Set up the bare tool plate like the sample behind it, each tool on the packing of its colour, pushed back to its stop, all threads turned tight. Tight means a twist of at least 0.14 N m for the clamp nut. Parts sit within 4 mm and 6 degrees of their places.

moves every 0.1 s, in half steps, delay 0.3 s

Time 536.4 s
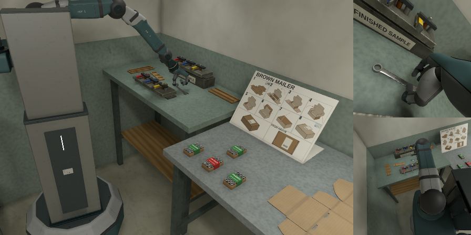C529 R514663637496600503594503534013t517527606i518566608m507543574e432548598

R500514500
R500510500
hold
hold
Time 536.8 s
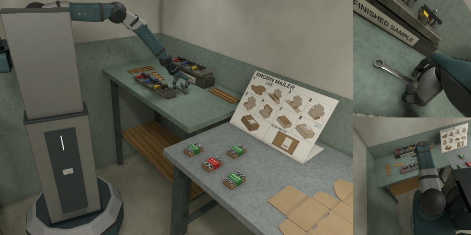C529 R515668637496600503594503534013t517527606i518566608m507543574e433553598

R500500500
hold
Rt500505500i500495500
hold
Ri500495500
Ri500495500
Rt500502500i501495500
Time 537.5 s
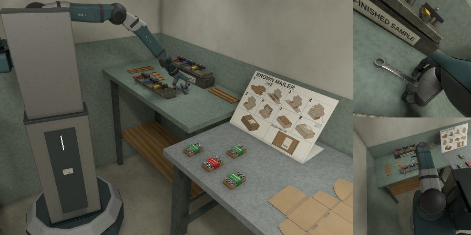C529 R515670637496600503594503534012t517528606i518565608m507543574e433555598

Ri501495500
Rt500503500i501495500
Rt500500499i500498499
R500504498t500502498i500497497m500500498
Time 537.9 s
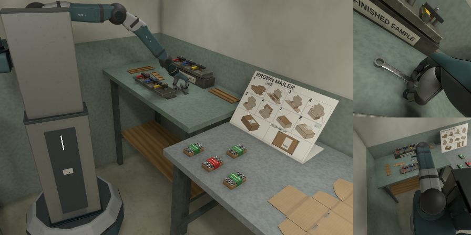C529 R515670637496600503594503534004t517532607i518559608m507543574e433555598

Rt501502498m500500497
R498504500t501504498i501496498m500500497
Rm500500497
R500504500
R500506500i501495498m500500498
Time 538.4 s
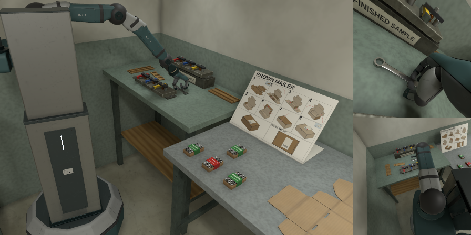C529 R515670637496600503594503534002t517533606i518557608m507543572e433555598

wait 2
R500502500500502500500
R500498500
R500490500500500500500
R500484500
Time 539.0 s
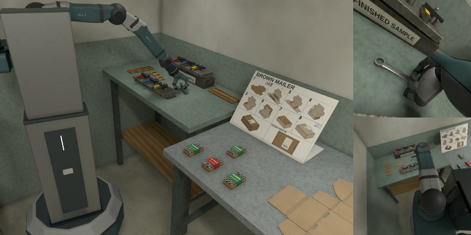C529 R515670637496600503594502534002t518534606i519558608m507543569e433555598

R500476498
R500472498t500504498i501494497m500501499
R500468500
R500468500t500505498m500500498
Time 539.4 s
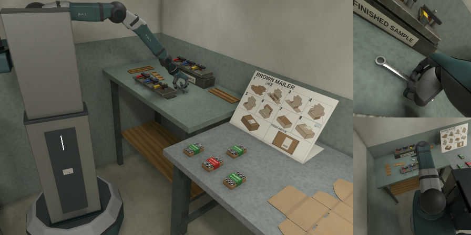C529 R515667637496600503594502533001t518534606i519557608m507543568e433553598

R500472500t500506497i501494497m500500497
R500480500t500508496i500493497
R500488500
Rt500509495i501494498m500501498
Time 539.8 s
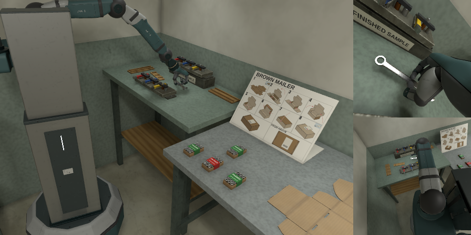C529 R515661637496600503594502533001t518533607i519555607m507544567e432547598

hold
hold
R500486500
R496472502
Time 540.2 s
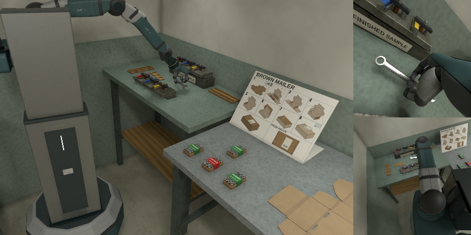C529 R515659637496600503594502533001t518533607i519555607m507545564e432545597

R483460509500498502500
R465456518498494506500
R438466530495490510500
R415484543493486514500
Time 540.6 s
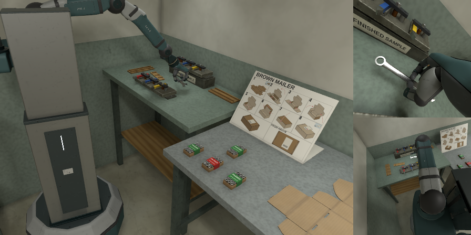C529 R514655637496600503594502533002t518533607i519555607m507545563e432542597

R403494548491482513500
R403498550491482513500
R401500550491482515500
R399500550491482515500
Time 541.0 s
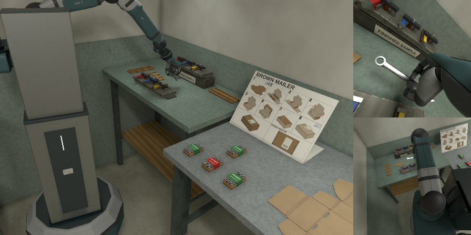C529 R500650644489599499591511541002t518533607i519555607m507545563e427532601

R399500548491480513500
R401500548489480513500
R399500548489480513500
R401500548489480513500
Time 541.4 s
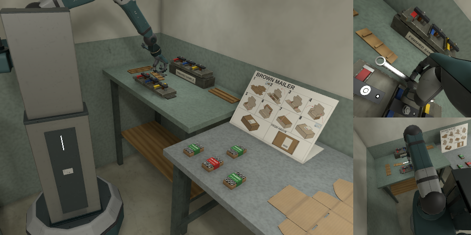C529 R478650654480598490583522552002t518533607i519555607m507545563e421525608

R407500544489480511500
R415500539489482509500
R430500532492484507500
R444498527494488506500t501510494m500500499
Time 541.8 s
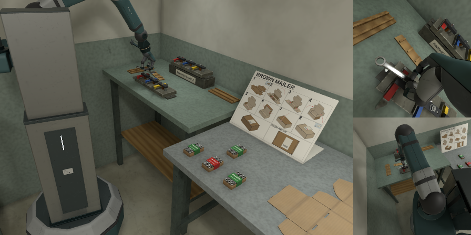C529 R457650663474594479572534561002t518533607i519555607m507545563e413521616

R461498520496492504500i500495499
R475500512496494504500
R488500505
hold
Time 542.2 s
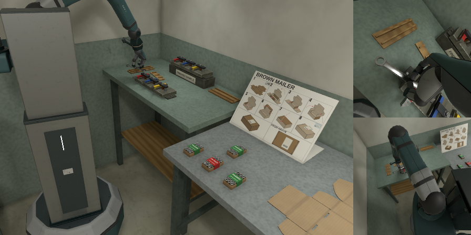C529 R444649668472591471563540566002t518533607i519555607m507545563e407520621

hold
hold
R500500502506502496500
R500502502513502491500
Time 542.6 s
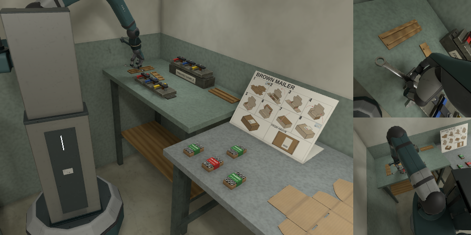C529 R441650669471591469561542567002t518534607i518555609m507545562e405520623

R500502502517504485500
R500504500519504485500
R500510500515502489500
R500516500508502495500
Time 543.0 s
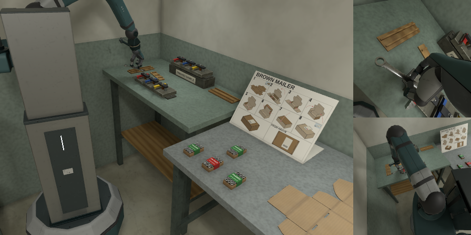C529 R441650670475593475564535569002t518534607i518555609m507545562e405519622

R500516500
R500512500
R504506500
R506502500
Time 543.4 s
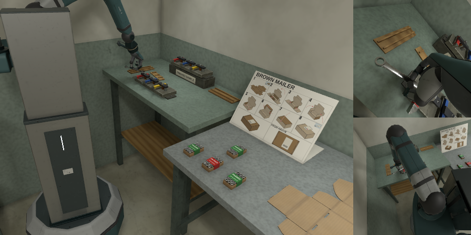C529 R442653670481597484567525570002t518534607i518556609m507545562e405518622

R504500498
R500500496500500498500
hold
R500498496
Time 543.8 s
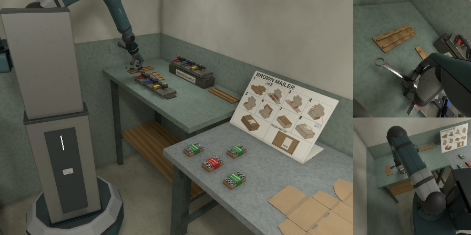C529 R442654670481597483567525570002t518534607i518556609m507545562e405520623

hold
R502500500
R504500504
hold
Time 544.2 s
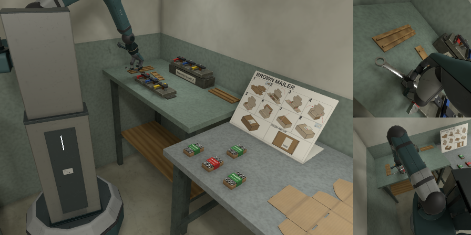C529 R442654670482597484567524570002t518534607i518556609m507545562e406520622

R502498500
R500498496
hold
R500500496
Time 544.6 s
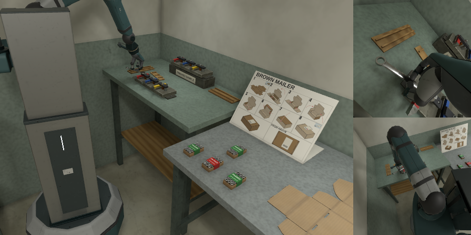C529 R443654670482597484567524570002t518534607i518555609m507545562e406520622

R502500496
R506500498
R508500501
R506500500
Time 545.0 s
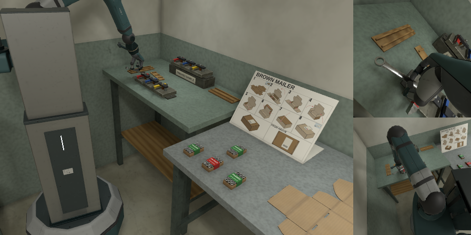C529 R443654670482597484567524570002t518534607i518556609m507545562e406520622

R504502498
R504502496
R506502496
hold
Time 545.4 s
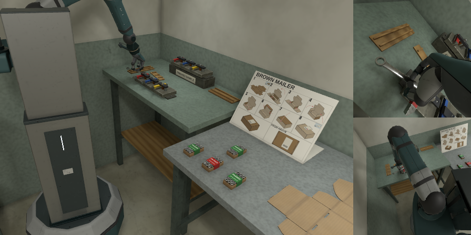C529 R444654669482597483567524570002t518534607i518556609m507545562e406520622

R502500498500498500500
hold
R500500500500500500500
hold
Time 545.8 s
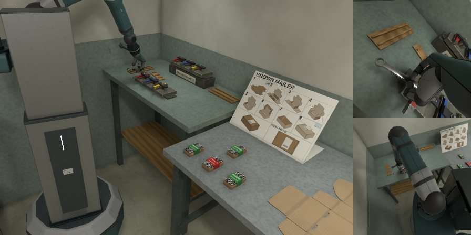C529 R445655669482597483567524570002t518534607i518556609m507545562e407521622

hold
R502500502498504504500
R506500504498510508500
R509498509499518510500
R511496511501524510500
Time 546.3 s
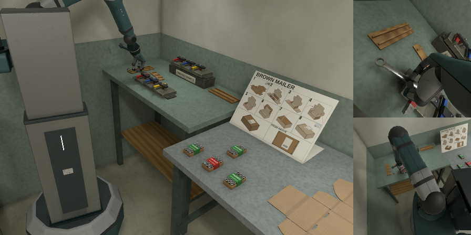C529 R445655669483597483567524570002t518534607i518556609m507545562e407521622

R513496511501526510500
R513496509503524508500
R512496507504520504500
R508496504504514504500
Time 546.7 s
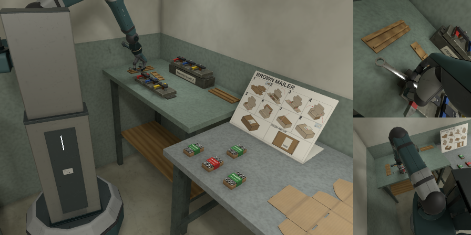C529 R447654670474595485573529561002t518534607i519555609m507545562e408522622

hold
hold
R500500500500500500500
hold
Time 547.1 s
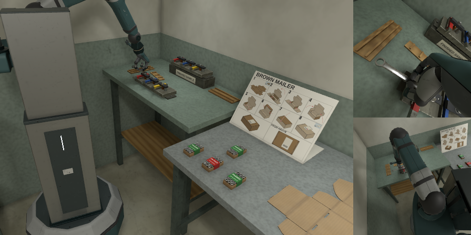C529 R448654672468594492580532550002t518533607i519555608m507545562e409523622

hold
R502498500500504500500
R506498502502508502500
R508498504502512502500
R508498502504514504500
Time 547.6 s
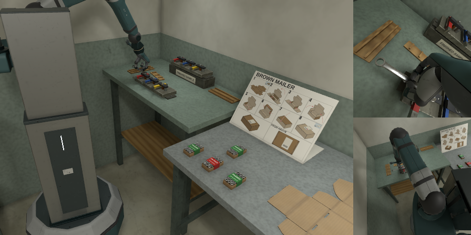C529 R449654672468594492581532550002t518533607i519555608m507545562e409523622

R506498502502512504500
R506498502502510502500
hold
hold
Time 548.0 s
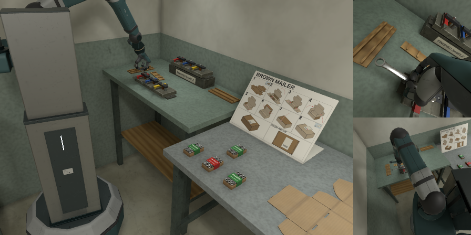C529 R450653673465594497584533543002t518533607i519555608m507545562e409524621

hold
R502498500500504500500
R504498502502508502500
R508496502502512502500
R510496503504514502500
